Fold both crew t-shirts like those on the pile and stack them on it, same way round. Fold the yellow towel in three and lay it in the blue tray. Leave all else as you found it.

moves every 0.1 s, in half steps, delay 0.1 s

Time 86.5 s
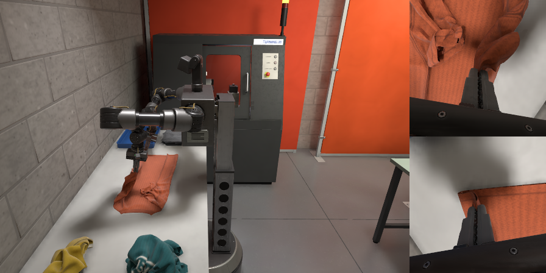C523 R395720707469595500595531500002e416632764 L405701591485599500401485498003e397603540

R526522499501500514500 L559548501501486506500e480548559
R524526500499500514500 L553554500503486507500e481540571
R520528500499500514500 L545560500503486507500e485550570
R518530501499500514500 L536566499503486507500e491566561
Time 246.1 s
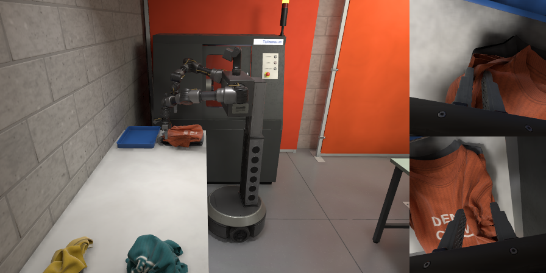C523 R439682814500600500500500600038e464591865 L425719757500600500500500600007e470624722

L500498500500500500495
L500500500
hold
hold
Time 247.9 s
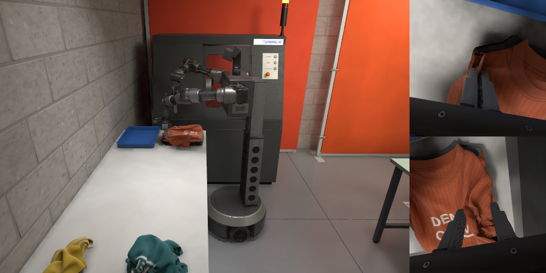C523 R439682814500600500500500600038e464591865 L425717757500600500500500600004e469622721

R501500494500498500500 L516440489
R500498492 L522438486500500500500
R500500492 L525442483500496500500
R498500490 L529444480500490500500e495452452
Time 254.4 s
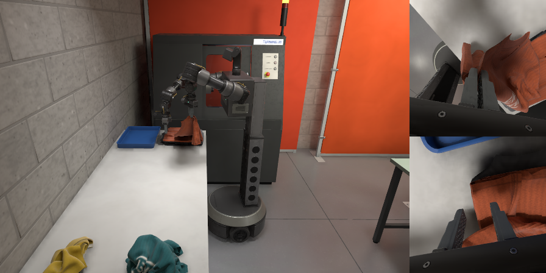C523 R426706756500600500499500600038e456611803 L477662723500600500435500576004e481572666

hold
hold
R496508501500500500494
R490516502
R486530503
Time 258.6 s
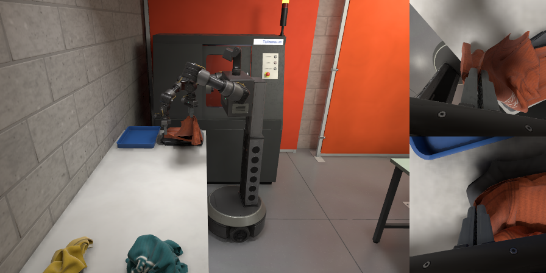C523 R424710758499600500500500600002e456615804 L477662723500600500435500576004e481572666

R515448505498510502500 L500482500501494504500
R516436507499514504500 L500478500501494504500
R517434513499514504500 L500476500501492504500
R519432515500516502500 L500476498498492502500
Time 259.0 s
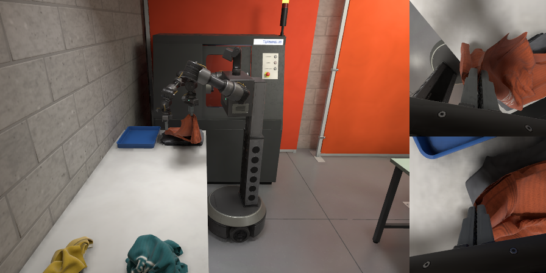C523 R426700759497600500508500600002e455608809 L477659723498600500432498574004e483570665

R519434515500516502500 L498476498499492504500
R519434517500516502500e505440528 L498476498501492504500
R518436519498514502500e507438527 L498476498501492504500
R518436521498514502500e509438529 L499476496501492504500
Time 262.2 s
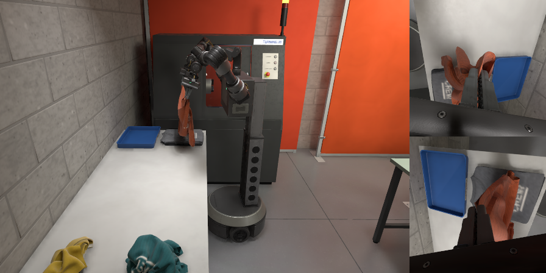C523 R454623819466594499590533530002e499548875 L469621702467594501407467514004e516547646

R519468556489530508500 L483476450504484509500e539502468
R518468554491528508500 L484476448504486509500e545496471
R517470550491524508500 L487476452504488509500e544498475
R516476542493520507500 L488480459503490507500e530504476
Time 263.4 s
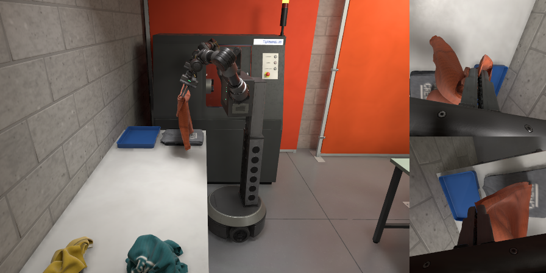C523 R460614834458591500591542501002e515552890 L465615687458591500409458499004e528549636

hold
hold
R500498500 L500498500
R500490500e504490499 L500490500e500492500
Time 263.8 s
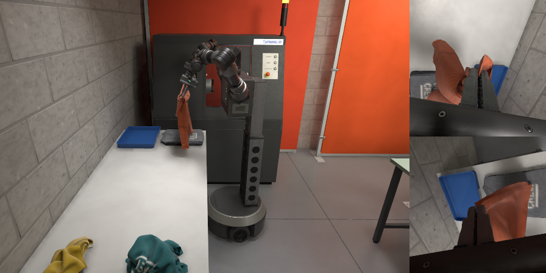C523 R460614834458591500591542501002e515552890 L464615687458591500409458499004e528549636

R500478500e504476501 L500476500e500478500
R500462500e502462502 L500462500e502462500
R502450502e502454502 L502450500e502452500
R502442502e504450499 L502442500e504450501
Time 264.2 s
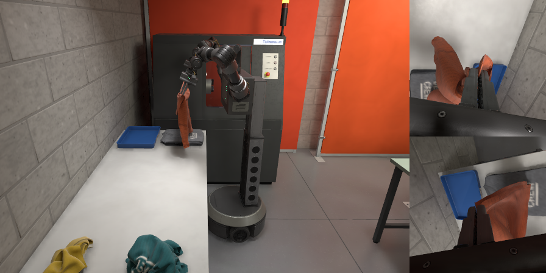C523 R460609834458591500591542501002e515548890 L464609687458591500409458499004e528545636

R500446500e504452499 L502444500e504452501
R500454500e500456500 L500454500e502456500
R500458500e500456502 L500458498e500456500
R500456500e500456502 L500456498e500454500
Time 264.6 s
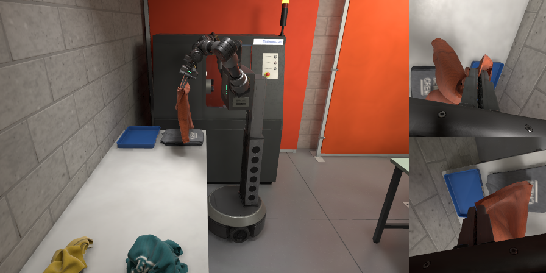C523 R460599834458591500591542501002e516539890 L464600687458591500409458499004e528536636

R500454500e500454502 L500454500e502454500
R502452502e500454502 L502454500e500454500
R502454502e500454502 L502454500e500454500
R500454500e500454502 L502454500e500454500
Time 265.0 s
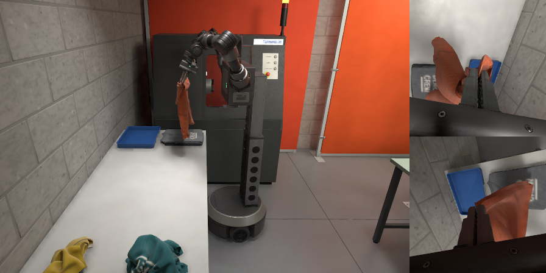C523 R460591834458591500591542501002e516530890 L464591687458591500409458499004e528528636

R500456500e500454500 L500454500e500454500
R500454500e500454500 L500454500e500454500
R500456500e500454502 L500456498e500454500
R500464500e498458502 L500464500e498458498
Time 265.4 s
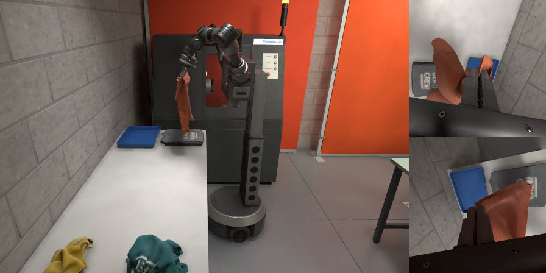C523 R460582834458591500591542501002e516521890 L464582687458591500409458499004e528519636

R500476502e496468503 L500476500e495468497
Le498484498
hold
R500500500
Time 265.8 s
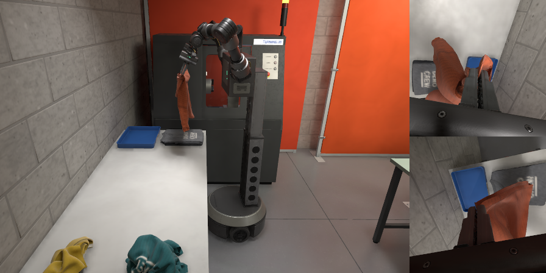C523 R460578834458591500591542501002e515515890 L465578687458591500409458499004e528513636

hold
hold
hold
hold
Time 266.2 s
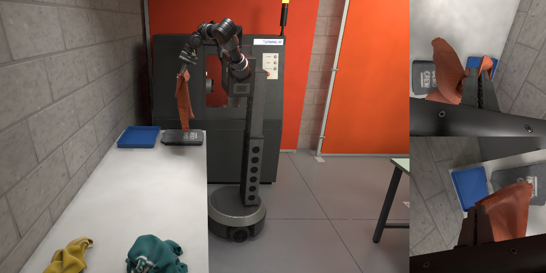C523 R460578834458591500591542501002e515515890 L464578687458591500409458499004e528513636

hold
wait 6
R496498489500500502500 L499498486
R490500478 L498498470498498502500
R482500461501498504500 L497500450499496504500
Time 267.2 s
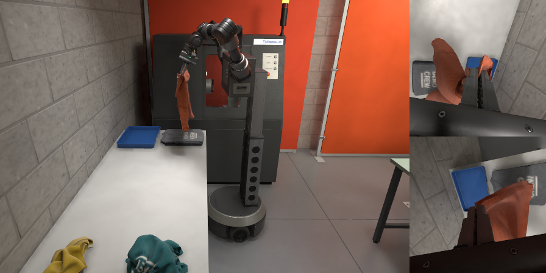C523 R459578833457590500590543501002e515515890 L464578686458591499409458499004e528513636

R478498449499496504500 L494500436499494506500
R472496440499494506500 L494500424501494506500
R472496436499494506500 L493498420501494506500
R470498436499494506500e468476447 L493498418499494506500e535534459
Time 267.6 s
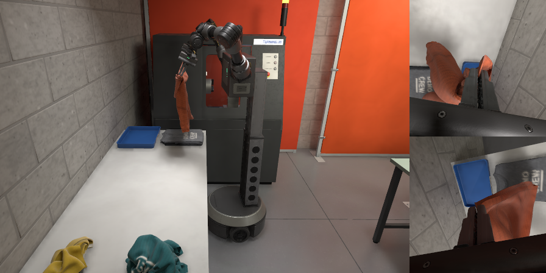C523 R455578824455589498589545504002e510512883 L463578674455589498411455497004e532518629

R470498436499494506500 L493498420497492507500e534532463
R471498440499496506500 L494498424497492507500e531530468
R475500444499496506500 L495498432e527530471
R479498453 L496498444499496504500
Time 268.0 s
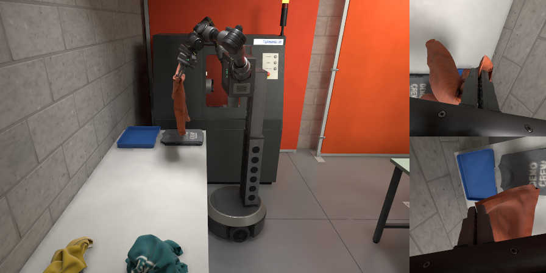C523 R449578812452588497587548507002e504508873 L462578659452587496413451493004e538525621

R484500466499498504500 L496498458499496504500
R491498483 L498500476
hold
R501498504
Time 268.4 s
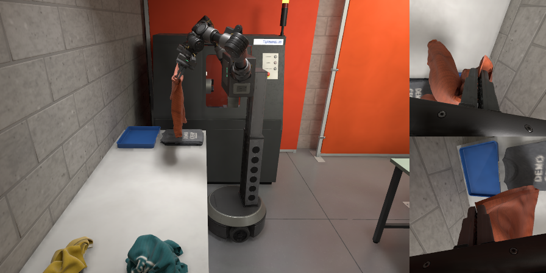C523 R446578805450587496586550508002e500506866 L461578651450586495414450492004e541529618

hold
hold
hold
hold
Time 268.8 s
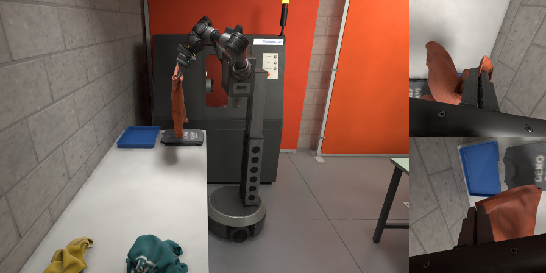C523 R446578806450586496586550508002e500506866 L461578652450586495414450492004e541529618

hold
L502498500
hold
hold
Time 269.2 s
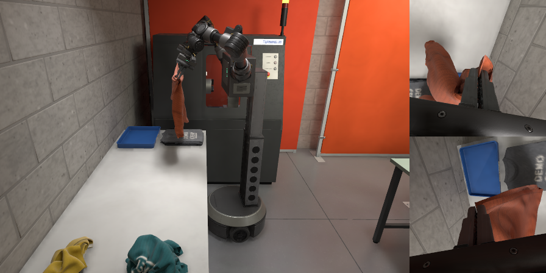C523 R446578806450587496586550508002e500506866 L461578652450586495414450492004e541529618

hold
hold
hold
hold
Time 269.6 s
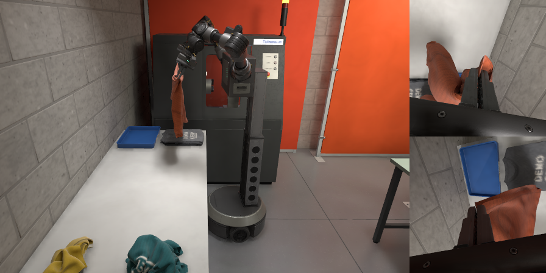C523 R446578806450586496586550508002e500506866 L461578652450586495414450492004e541529618

hold
hold
hold
hold
hold
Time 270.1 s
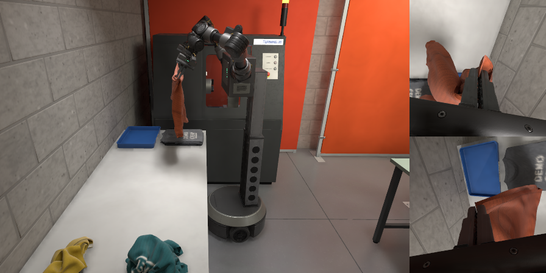C523 R446578806450586496586550508002e500506866 L461578652450586495414450492004e541529618

hold
hold
B500500501
B500500504
B500500510
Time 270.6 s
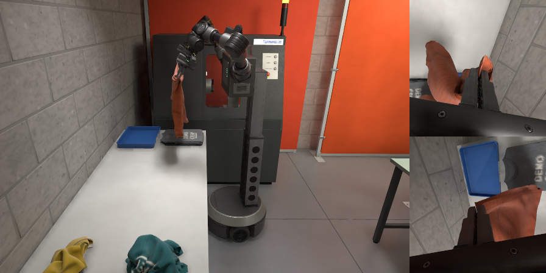C523 R446578806450586496586550508002e500506866 L461578652450586495414450492004e542529618

B500500518
B500500525
B500500531
R502500498 L503500495 B500500537
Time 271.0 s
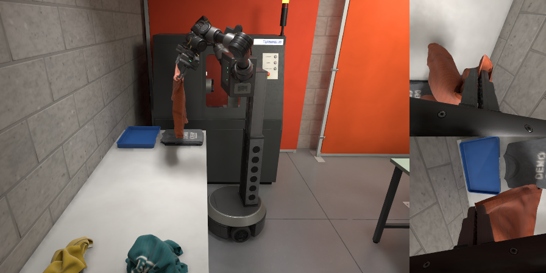C523 R445578800450587493586550511002e495506863 L466578647450586492414450488004e548529616

B500500543
R500500498500498500500 B500500549
B500500555
B500500560
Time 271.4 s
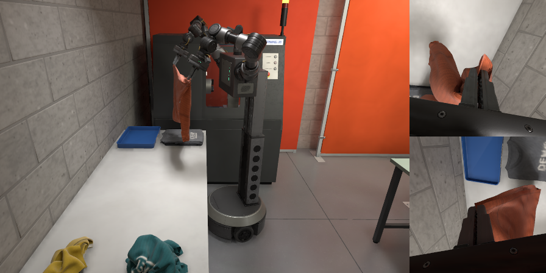C523 R441578785452587487584550522002e484506853 L481578635452586487416450478004e566529615

R502498500 B500500565
B500500569
L504498499 B500500574
B500500577
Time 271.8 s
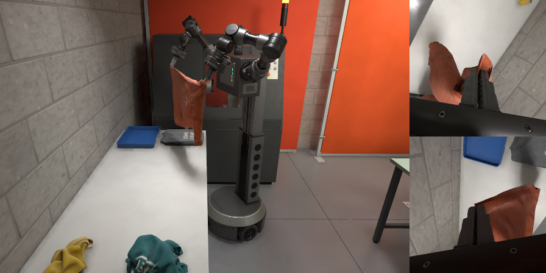C523 R439578760455587478578550537002e469506835 L506578620455586478422450463004e594529616

B500500580
L502500500 B500500582
L502500500500498500500 B500500585
B500500587
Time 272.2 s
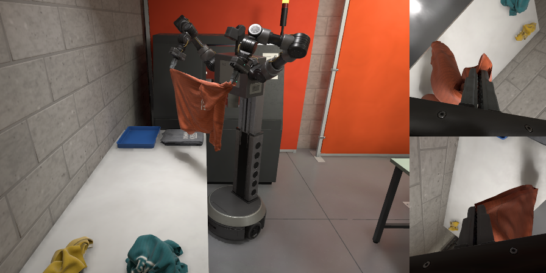C523 R444578730461587469568550554002e455506810 L541578609461586468432450446004e627529625

B500500588
B500500589
L502498502 B500500590
B500500589
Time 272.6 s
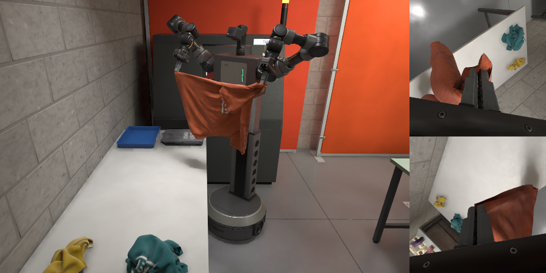C523 R456578699470587460552550569002e447506779 L581578606470586459448450431004e660529643

B500500589
B500500586
B500500585
B500500581
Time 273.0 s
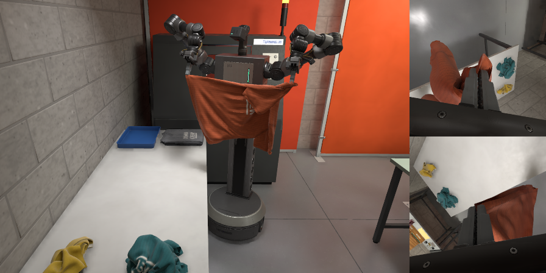C523 R477578671481587454532550580002e447506747 L621578614482586453468450420004e688529670

B500500580
B500500576
B500500573
L498500500500500502500 B500500567
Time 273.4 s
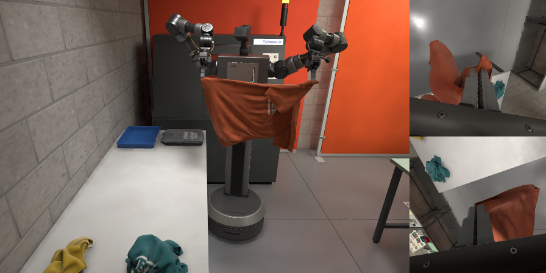C523 R500578652493587450513550586002e454506718 L654578629493586450487450415004e706529699

B500500563
L498498500 B500500558
B500500554
B500500547
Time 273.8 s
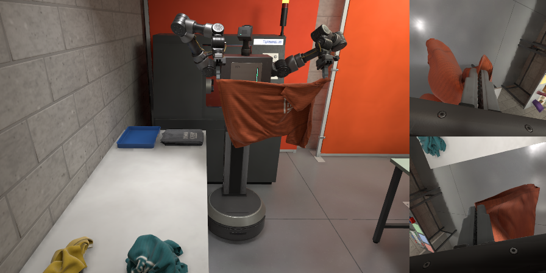C523 R522578641502587450497550586002e465506698 L677578646501587450503450414004e716530725

B500500541
R496500501 L498500500 B500500535
B500500529
L498500498 B500500522
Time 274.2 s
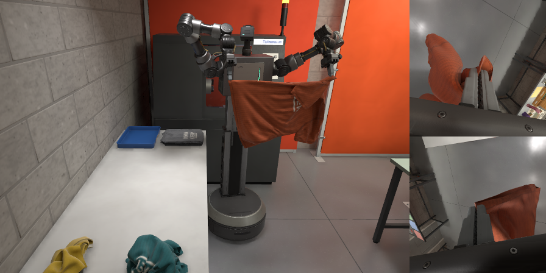C523 R538578636508587451486550585002e474506685 L691578661508586450514450415004e720530743

L498498498 B500500515
R496500501 L498498498 B500500508
B501500503
B507500500
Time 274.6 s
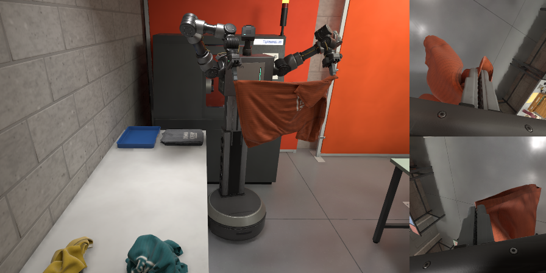C523 R544578634510587451482550585002e477506680 L695578666510586451518450415004e720530750

B515500499
B524500499
B532500500
B540500500
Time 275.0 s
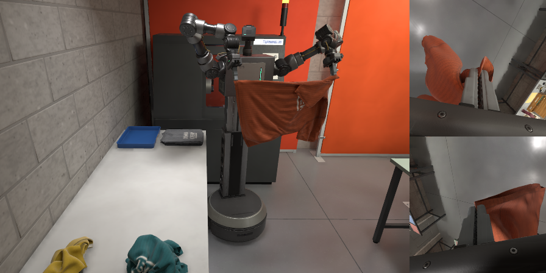C523 R544577630511586450482551584002e478506675 L696577662510586450518449416004e721530745

B546500499
B553500499
L500500498 B559500499
B565500500
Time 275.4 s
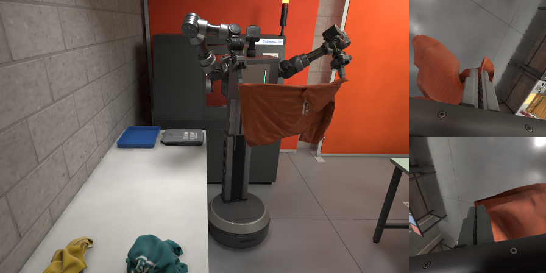C523 R549578611510587451482550585002e482507657 L700578643510586451518450415004e725530726

B568500500
B571500500
B573500499
B575500499
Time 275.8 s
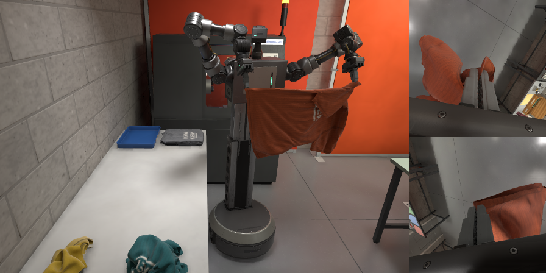C523 R554578584510587451482550585002e488506630 L706578615510586451518450415004e731530699

B574500499
B572500499
B571500499
B568500500
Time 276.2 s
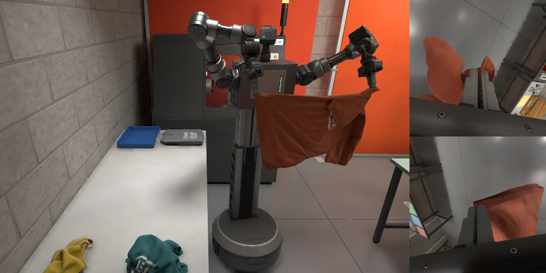C523 R560578553510587451483550585002e494507599 L712578584510587451518450415004e737530668

B564500500
B559500500
B553500499
B547500500
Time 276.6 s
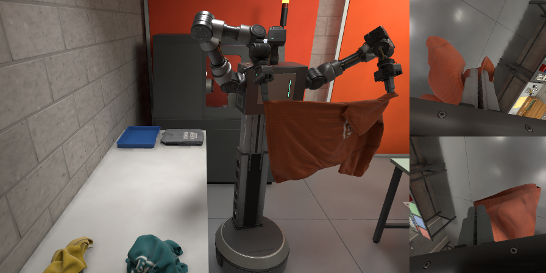C523 R566578526510587451483550585002e499507573 L718578557510587451518450415004e743530642

B540500500
B531500500
B523500499
B514500500
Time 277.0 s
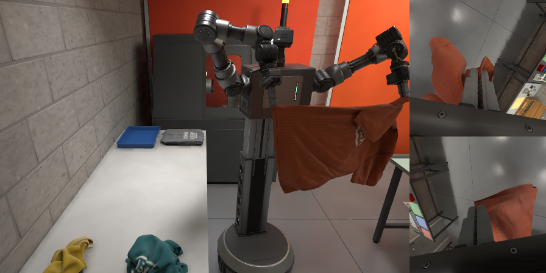C523 R569578509510587451483550585002e503507557 L721578540510587451518450415004e746530625

B506500500
B501500497
B500500492
B500500485
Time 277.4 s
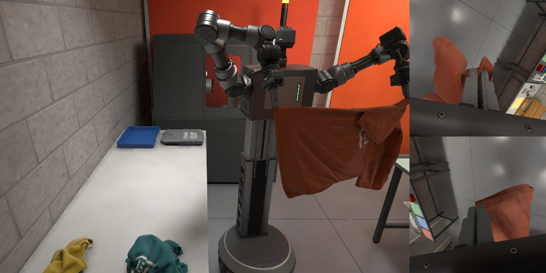C523 R570578506510587451483550585002e503507553 L721578537510587451517450415004e747530621

B501500478
R497502494500502500500 L497500494 B501500472
L497500494 B502500466
R496500501 B502500460
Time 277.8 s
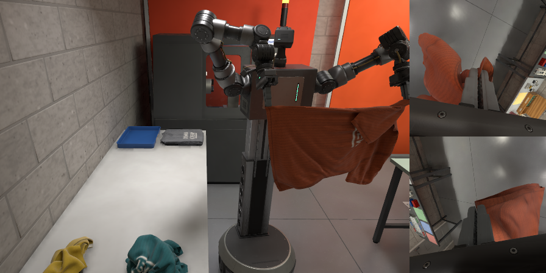C523 R562578508507586450488550586002e499506559 L716578530507586450513450414004e746530612

B502500455
L498498502 B501500450
R496498503 B502500444
B503500439
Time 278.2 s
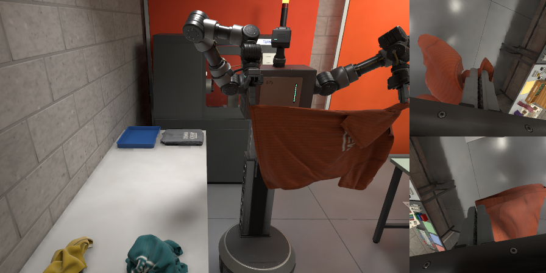C523 R546578513500586450499550586002e490506571 L701578515500586450502450414004e742529593

L498500498 B503500435
B503500430
B503500427
L498498502 B503500422
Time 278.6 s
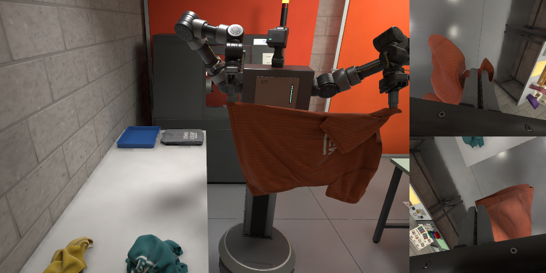C523 R524578524491586451515550585002e480506591 L677578497491587451486450415004e731529566

B503500419
B504500417
B504500415
R498500500 L500498500500502498500 B504500414
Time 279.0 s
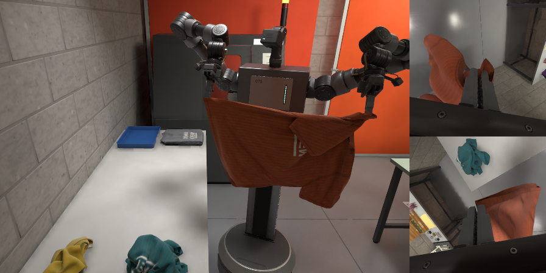C523 R501578543480586454534550579002e473506619 L643578481480586454467450420004e712529536

L500498500 B504500412
L500498502 B504500410
B504500409
B504500410
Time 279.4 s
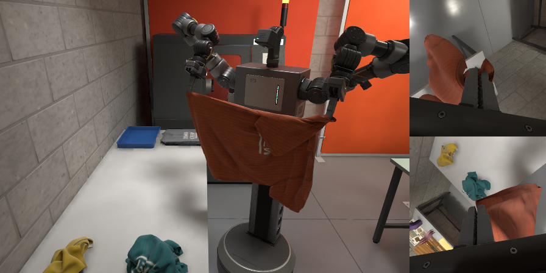C523 R481578569469586460553550568002e473506649 L603578473469587461447450432004e683529509

B504500410
B503500411
B504500413
B504500415
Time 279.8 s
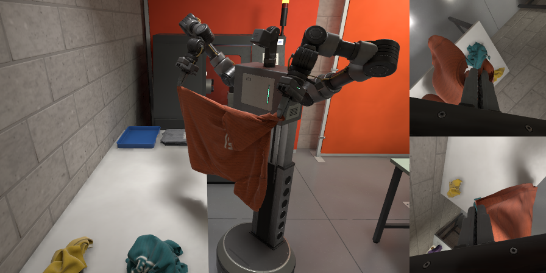C523 R467578600460586470569550552002e481506680 L561578476460587470431450448004e647529490

B504500417
B503500420
B503500422
B503500426
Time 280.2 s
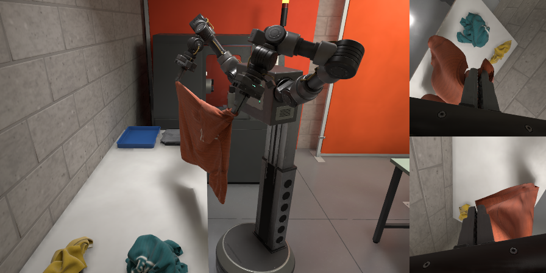C523 R463578631454586480579550534002e494506705 L524578489454587480420450466004e611529481

B503500431
B503500435
B503500440
L504500497 B503500444
